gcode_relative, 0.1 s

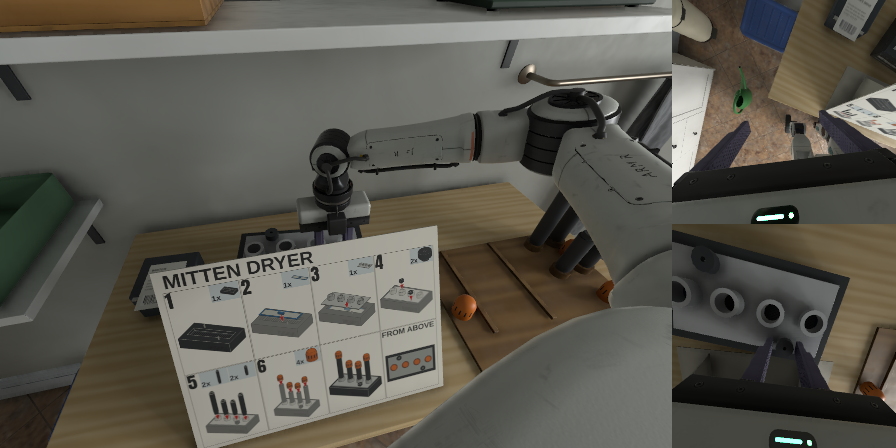R 488 -255 94, 0 0 -100, -36 -93 0, 41. L 381 260 276, 0 0 -100, 20 -98 0, 128. Base. Head -32 42. Camera 141 -44 570, 63 -39 -67, -53 -85 0

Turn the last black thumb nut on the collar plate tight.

T1 G91 G1 X0.0 Y0.0 Z0.0 A0.0 B0.0 C11.0 S41.1
